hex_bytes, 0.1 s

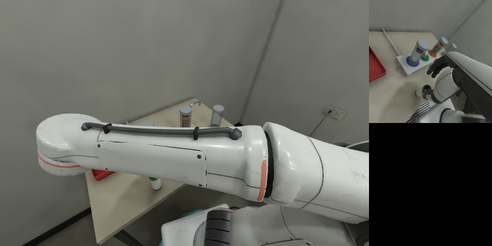R -144 436 281, -2 100 1, 47 0 88, 55, tips 21 28 177, 34 105 178, 9 105 178, -14 57 94, -30 55 85. Camera 609, 0 67 75, 100 0 0

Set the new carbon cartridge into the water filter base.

7A37FA82480480B85298B800800800800800800800800800800800800800800800
